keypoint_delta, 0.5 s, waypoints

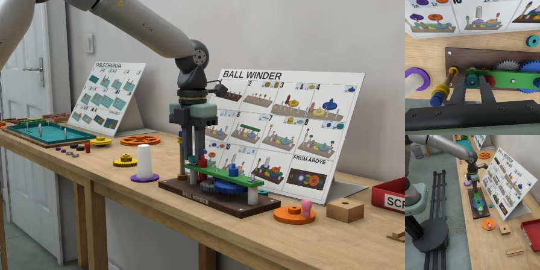R -23 248 1133, 0 100 0, 72 0 -69, 25. Base. Camera 328, 0 17 98, 100 1 0

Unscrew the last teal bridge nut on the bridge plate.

R500500501502500456498500544
